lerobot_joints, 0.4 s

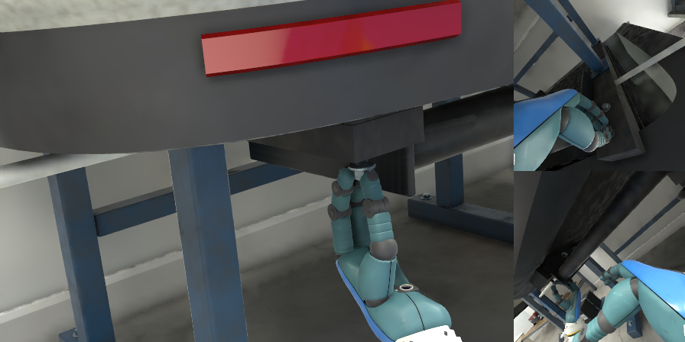R joints -25 18 -35 123 85 -15 7, 346 47 98, 12 99 0, 99 -12 0, 96, tips 15 -12 123, 21 106 124, 4 106 125. L joints 4 41 -46 90 46 80 163, 450 246 174, 0 1 100, -95 32 0, 10, tips 15 -34 123, 24 -60 125, 6 -59 124. Torso joints 109. Base. Camera 8 667 363, 79 -56 -27, -60 -80 -11
{"right_j1.pos": -25.4, "right_j2.pos": 18.3, "right_j3.pos": -35.0, "right_j4.pos": 122.7, "right_j5.pos": 85.0, "right_j6.pos": -14.6, "right_j7.pos": 6.7, "right_grip.pos": 100, "right_thumb_x.pos": 14.9, "right_thumb_y.pos": -12.3, "right_thumb_z.pos": 122.7, "right_index_x.pos": 21.2, "right_index_y.pos": 105.9, "right_index_z.pos": 123.7, "right_middle_x.pos": 3.8, "right_middle_y.pos": 106.1, "right_middle_z.pos": 125.5, "left_j1.pos": 4.3, "left_j2.pos": 41.4, "left_j3.pos": -45.6, "left_j4.pos": 89.8, "left_j5.pos": 45.8, "left_j6.pos": 80.2, "left_j7.pos": 163.1, "left_grip.pos": 10, "left_thumb_x.pos": 15.4, "left_thumb_y.pos": -34.4, "left_thumb_z.pos": 123.5, "left_index_x.pos": 23.5, "left_index_y.pos": -59.6, "left_index_z.pos": 124.9, "left_middle_x.pos": 6.2, "left_middle_y.pos": -58.8, "left_middle_z.pos": 124.2, "t1.pos": 109.3, "forward.pos": 0.0, "left.pos": 0.0, "turn_left.pos": 0.0}

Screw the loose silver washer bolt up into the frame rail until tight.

{"right_j1.pos": -25.4, "right_j2.pos": 18.3, "right_j3.pos": -35.0, "right_j4.pos": 122.7, "right_j5.pos": 85.0, "right_j6.pos": -14.6, "right_j7.pos": 6.8, "right_grip.pos": 100, "right_thumb_x.pos": 14.9, "right_thumb_y.pos": -12.4, "right_thumb_z.pos": 122.7, "right_index_x.pos": 21.2, "right_index_y.pos": 106.3, "right_index_z.pos": 124.8, "right_middle_x.pos": 3.8, "right_middle_y.pos": 106.1, "right_middle_z.pos": 125.5, "left_j1.pos": 1.3, "left_j2.pos": 17.3, "left_j3.pos": -30.3, "left_j4.pos": 84.2, "left_j5.pos": 48.9, "left_j6.pos": 86.0, "left_j7.pos": 119.4, "left_grip.pos": 0, "left_thumb_x.pos": 17.6, "left_thumb_y.pos": -54.4, "left_thumb_z.pos": 115.4, "left_index_x.pos": 22.4, "left_index_y.pos": -50.6, "left_index_z.pos": 121.7, "left_middle_x.pos": 5.4, "left_middle_y.pos": -50.5, "left_middle_z.pos": 120.1, "t1.pos": 109.3, "forward.pos": 0.0, "left.pos": -0.1, "turn_left.pos": 0.0}
